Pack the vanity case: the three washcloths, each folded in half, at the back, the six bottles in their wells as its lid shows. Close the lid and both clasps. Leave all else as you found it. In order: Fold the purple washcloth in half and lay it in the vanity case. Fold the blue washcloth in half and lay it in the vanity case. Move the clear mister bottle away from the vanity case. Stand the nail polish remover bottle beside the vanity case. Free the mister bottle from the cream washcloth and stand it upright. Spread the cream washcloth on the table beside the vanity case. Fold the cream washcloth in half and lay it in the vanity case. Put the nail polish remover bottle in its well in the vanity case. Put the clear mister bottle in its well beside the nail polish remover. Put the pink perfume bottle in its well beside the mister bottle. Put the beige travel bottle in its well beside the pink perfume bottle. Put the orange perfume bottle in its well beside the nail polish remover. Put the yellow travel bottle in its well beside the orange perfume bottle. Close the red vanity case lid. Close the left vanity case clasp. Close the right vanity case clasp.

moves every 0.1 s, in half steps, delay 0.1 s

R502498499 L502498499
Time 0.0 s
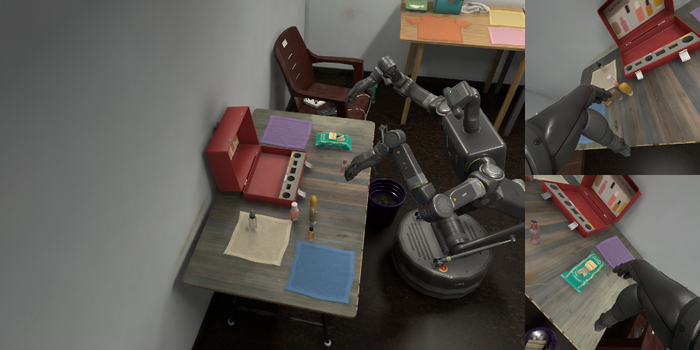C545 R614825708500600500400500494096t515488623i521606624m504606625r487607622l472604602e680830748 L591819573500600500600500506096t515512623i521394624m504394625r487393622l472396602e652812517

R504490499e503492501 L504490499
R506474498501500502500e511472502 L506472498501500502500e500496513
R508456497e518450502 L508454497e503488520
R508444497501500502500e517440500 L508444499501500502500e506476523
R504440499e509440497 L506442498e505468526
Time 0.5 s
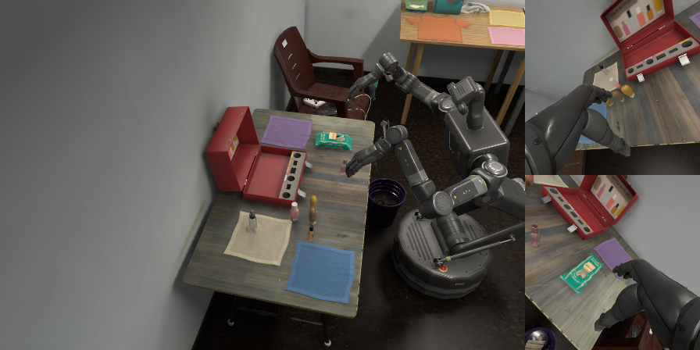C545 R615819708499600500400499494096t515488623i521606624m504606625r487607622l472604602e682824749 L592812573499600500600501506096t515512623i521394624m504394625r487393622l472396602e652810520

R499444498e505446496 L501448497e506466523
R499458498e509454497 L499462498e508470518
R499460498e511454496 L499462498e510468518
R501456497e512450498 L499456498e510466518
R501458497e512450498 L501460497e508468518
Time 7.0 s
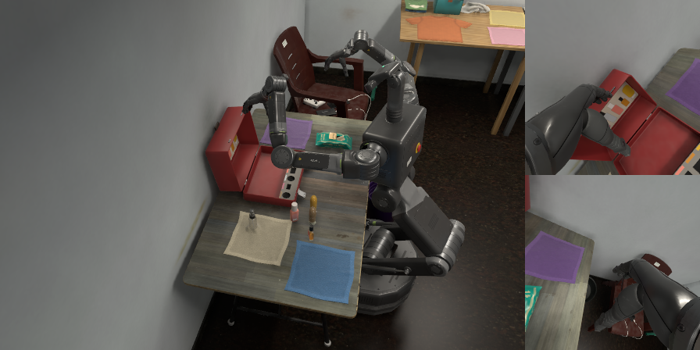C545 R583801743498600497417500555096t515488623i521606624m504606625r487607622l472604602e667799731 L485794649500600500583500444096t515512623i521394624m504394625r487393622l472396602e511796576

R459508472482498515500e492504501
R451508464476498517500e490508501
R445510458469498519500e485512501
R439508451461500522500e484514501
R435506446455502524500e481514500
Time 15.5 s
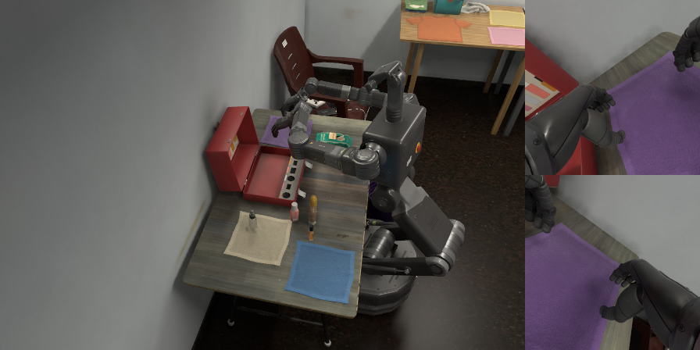C545 R525871742498600492403500523055t515512624i521582626m504582625r488582622l472585609e625826719 L514868698502600508597500477054t515488624i521418626m504418625r488418622l472415609e530811609

R501514497 L501532497
R501508497 L501518496
L501506496
hold
hold
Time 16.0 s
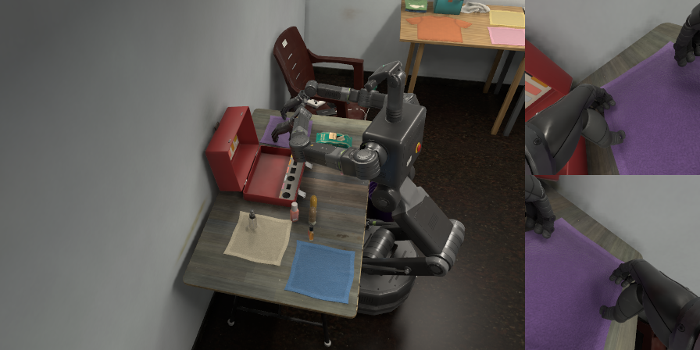C545 R525874742498600492403500523055t515512624i521582626m504582625r488582622l472585609e625827719 L514873698502600509597500477054t515488624i521418626m504418625r488418622l472415609e531814609

hold
hold
L501496497
L501494496
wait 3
R501500497 L502502499
R501508497 L500510500
R501514497 L499516498
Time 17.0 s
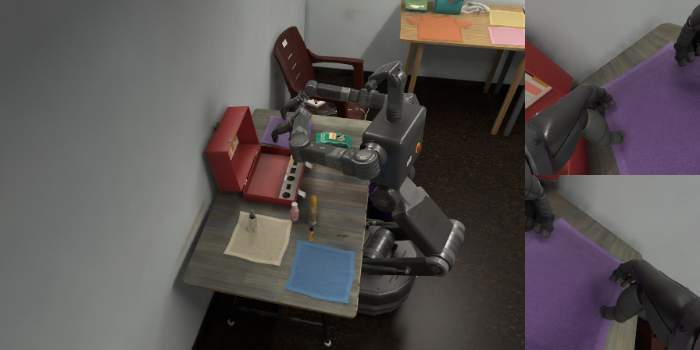C545 R525874742498600492403500523055t515512624i521582626m504582625r488582622l472585609e625827719 L514874698502600509597500477054t515488624i521418626m504418625r488418622l472415609e532815609

R499514498 L499518498
R499510498 L501514497
R501506496 L501506497
L501502497
R501502496 L501502497
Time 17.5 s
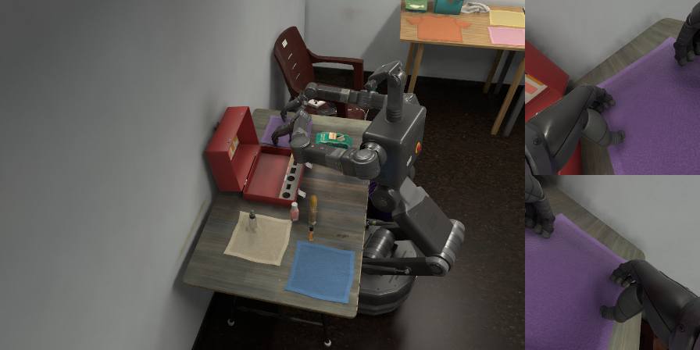C545 R525877742497600492403499523055t515512624i521582626m504582625r488582622l472585609e625828718 L514877698502600509597500477055t515488624i521418626m504418625r488418622l472415609e533816609

hold
R501500497
Rm500501501 Lm500500501
L501502497
R501502497 Lt499501501
hold
Lm500499500
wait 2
Rt500505500i500495500m500495500r500495500l500495500 Lt500497499i500505500m500505500r500505500l500506500
R501500497
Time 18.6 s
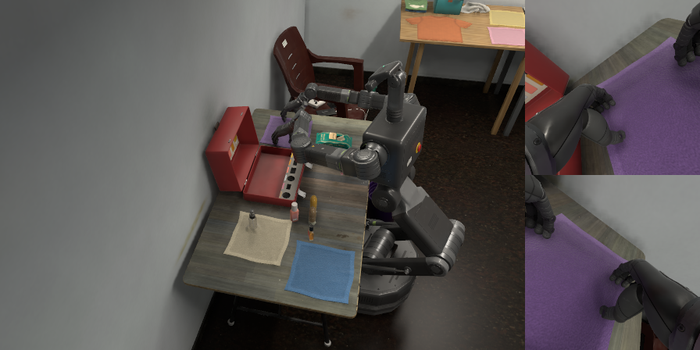C545 R525877742497600492403499523055t515512624i521582626m504582625r488582622l472585609e625829718 L514877698502600509597500477055t515488625i521418626m504418625r488418622l472415609e533817609

Rt500505500i500495500m500495500r500495500l500495500 L501500497t500496499i500505500r500505500l500506500
Rt500504500i500495500m500495500r500495500l500495500 Lt500496500i500505500m500505500r500505500l500506500
Rt500504500i500495500m500495500r500495500l500495500 Lt500496500i500505500r500505500l500506500
Rt500504500i500494500m500495500r500495500l500495500 Lt500496500i500506500m500504500r500505500l500506500
Rt500504500i500494500m500495500r500495500l500495500 Lt500496500i500506500m500504500r500505500l500505500
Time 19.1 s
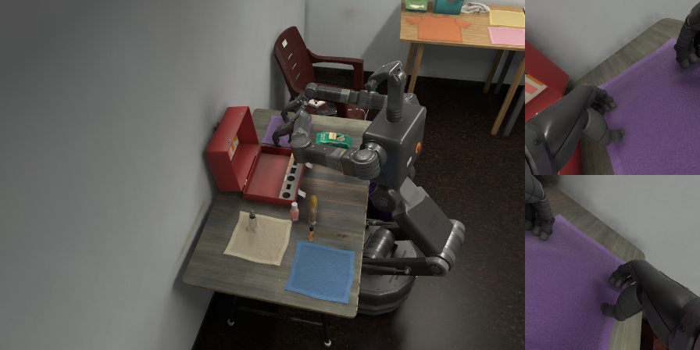C545 R525877742497600492403499523040t515518624i521573626m504574625r488574622l472575609e624829718 L514877698502600509597500477042t515483624i521426626m504425625r488426622l472426609e533816609

Rt500504500i500494500m500496500r500495500l500495500 Lt500496500i500506499m500504500r500505500l500505500
Rt500505500i500494500m500496500r500495500l500495500 Lt500496500i500506499m500504500r500505500l500505500
Rt500505500i500494500m500496501r500495500l500495500 L499502498t500495500i500505500m500504501r500505500l500505500
R501502497t500505500i500494500m500496501r500495500l500495500 Lt500495500m500504500r500505500l500505500
Rt500505500i500493500m500495500r500495500l500495500 Lt500495500i500504500m500504500r500505500l500505500
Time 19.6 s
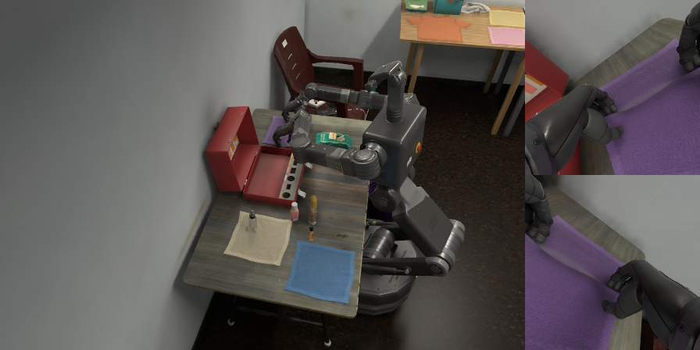C545 R525877742497600492403499523027t515524625i521564626m504567625r488566622l472567609e624829718 L513877699502600509597500477029t515478624i521435625m504432625r488434622l472435609e533816609

Rt500506500i500493500m500495500r500494500l500495500 Lt500495500i500505500m500504500r500506500l500505500
Rt500506500i500493499m500495500r500494500l500495500 Lt500495500i500505500m500504501r500506500l500505500
R501500497t499506499i500492499m500495500r500494500l500495500 Lt500494500i500505500m500504501r500506500l500505500
Rt499507499i500492499m500495500r500494500l500495500 Lt500494500i500506500m500504501r500506500l501505500
Rt500507499i500493499m500495500r500494500l501495500 Lt500494500i500506500m500505500r500506499l501505500
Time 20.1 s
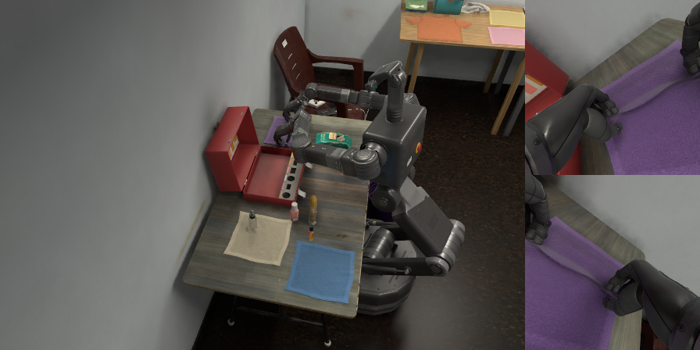C545 R525877742497600492403499523013t515529625i521556626m504559625r488557622l472559609e624828718 L513877699502600509597500476017t515471625i521441626m504439625r488442622l472443609e533816609

Ri500492499m500495500r500494500l501495500 Lt499493500i500506500m500505500r500506499l500505500
R504502499t500506500i500493498m500495500r500494499l500495500 L502502495t499492499i500507499m500505500r500506500l500505500
Rt500501500m500494500r500495499l500495500 L502500495t499492499i500507498m500505500r500505500l500504500
Ri499497499m500494499l500495500 Lt499492499i500508498m500505500r500505500
Rm500494499 L499502496t499497499i500503499m500505500
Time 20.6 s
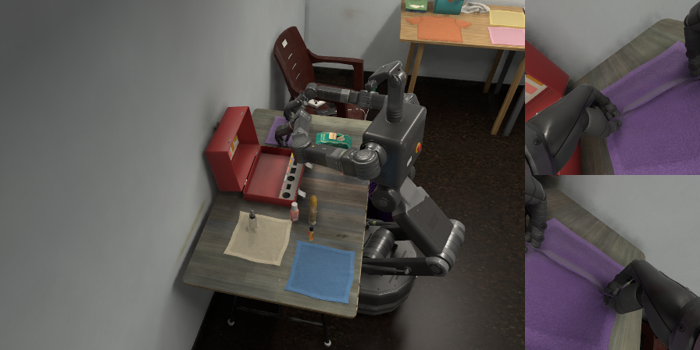C545 R525877741497600492403499523005t515531625i522549625m504553626r488549621l472552609e624828718 L514877698502600509597500476006t516467625i521446626m504445625r487450622l472450609e533816609

R502502499t501513497i499494498m500498499 Lm500506500
Rt503529489i498485493m500494496 Lm500506499
Rt505543479i497478488m501490493 Lt500484496i499507498m500502498
R502500499t506546475i496475486m501488493 Lt503467488i498515494m500505496
Lt505453476i497523488m501510493
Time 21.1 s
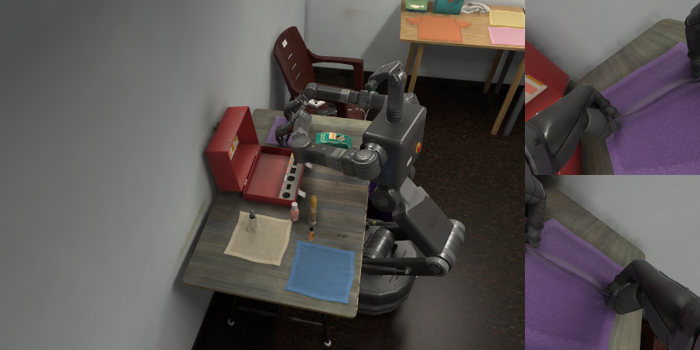C545 R525877741497600492403499523002t515532625i522548625m504550625r488547621l472549609e624828718 L513877698502600509597500477004t516469626i521450626m504450626r487453622l472451609e533816609

R502500499 L501500496t506452473i497526486m501511493
Li497527486
Rt506545475 L499502496m501511494
hold
hold
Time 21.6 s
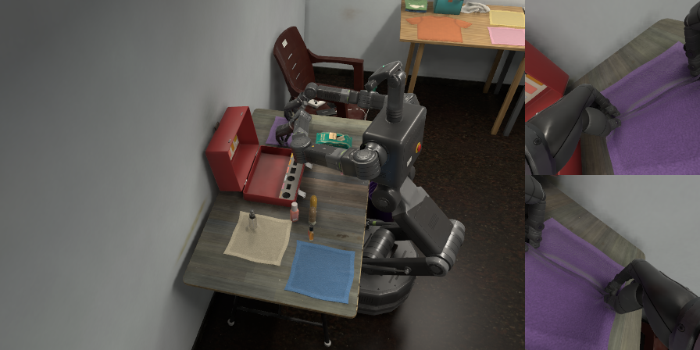C545 R525877741497600492403499523001t516534624i522549625m508550625r488547621l472549609e624828718 L514877698502600509597500476000t516465625i521448626m502451624r487453622l472451609e533817609

R502502499
hold
hold
hold
hold
hold
hold
R502500499
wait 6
R502502499
hold
hold
hold
R502496499 L499496496
R502490499 L499490496
R502480499 L499480496
R501468497500502500500 L501468497t506454473
R501454497 L501456496
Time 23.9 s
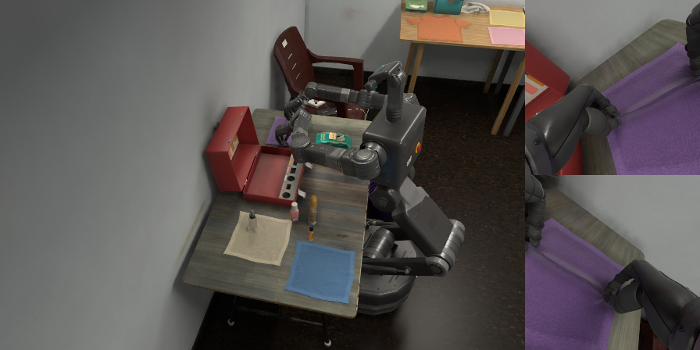C545 R525876742498600491403500523001t516534625i522550625m508550625r488547621l472549609e625828718 L514876698502600509597500477000t516464625i521448626m502451624r487453622l472451609e532816609

R501448497 L501448497
R499442498 L499444498
R500442500 L501442497498502501500
R499440498 L501440496
R501442497 L501442496e492468501
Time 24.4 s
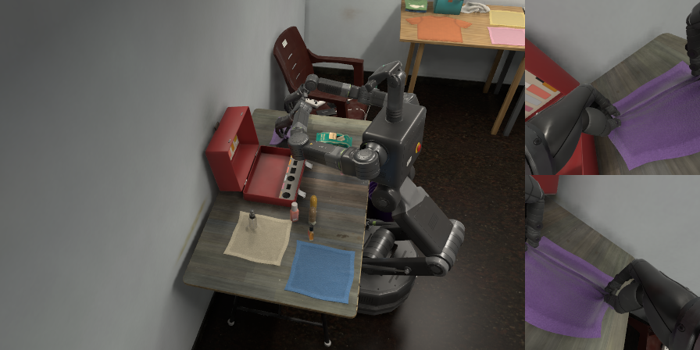C545 R525861742497600492403500524001t516534624i522550625m508550625r488547621l472549609e625822721 L514861698502600508597500476000t516464625i521448626m502451624r487453622l472451609e529809608

R501442497500502500500 L499444496e492466501
R502442499 L501442496499502498500
R501442497 L501444496
R502444493 L500446494
R504452488499502498500 L502452489
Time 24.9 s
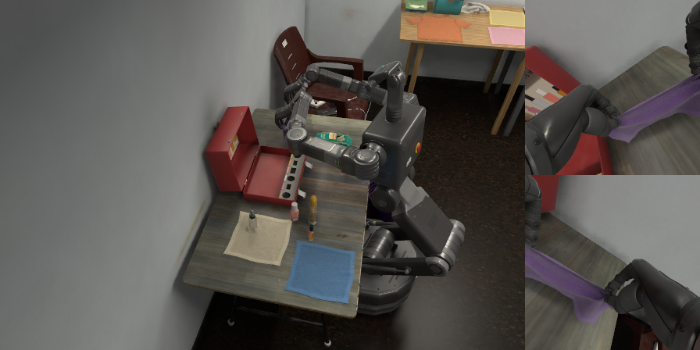C545 R525846742497600491403500525001t516534624i522550625m508550625r488547621l472549609e624817723 L514847698503600508597500475000t516464625i521448626m502451624r487453622l472451609e527801608

R506458481 L502458482500502500500
R509466471502504499500 L503466473500504500500
R513472464502506499500 L503472465500506500500
R515482457500508500500e515496506 L505480460500508500500
R515486450500508500500 L505486454500508500500
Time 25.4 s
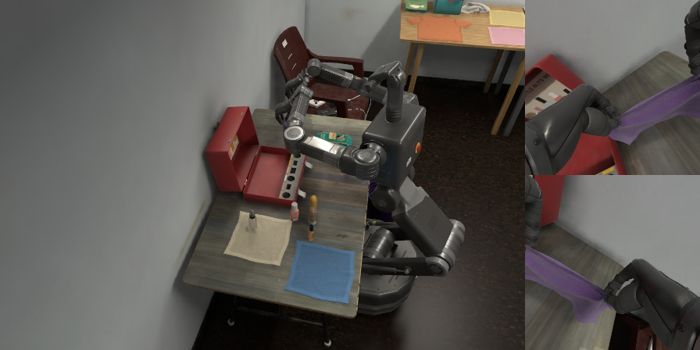C545 R527837735498600492404500529001t516534624i522550625m508550625r488547621l472549609e626815724 L514837692502600508596500472000t516464625i521448626m502451624r487453622l472451609e522798602

R517490445500508500500 L506490451500508500500
R519492445499508498500 L506492451500510500500e474498456
R518492447499508498500 L506490451500510500500e476496455
R517490445500508500500i496474486 L506490449499508498500e479498457
R517490445500508500500 L506492449499508498500
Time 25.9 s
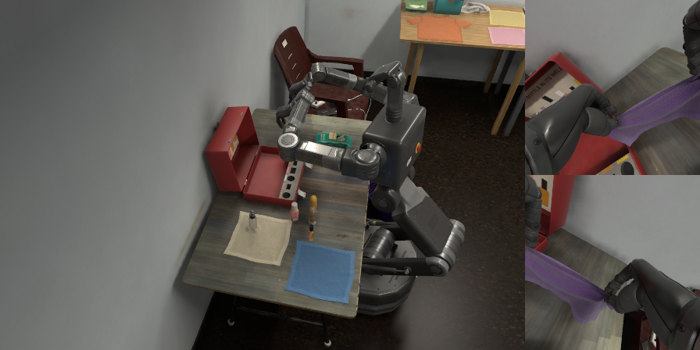C545 R532835722497600492407500537001t515534624i522550625m508551625r488547621l472549609e629816725 L516835680503600508593500464000t516464625i521448626m502451624r487454622l472451609e516798589

R518492443500506500500 L506492449500508500500
R516490444500506500500 L506492449500508500500
R517490445499508498500 L506492451497508499500
R517490445499508498500 L506492451497508499500
R519492445500508500500 L506490449500508500500
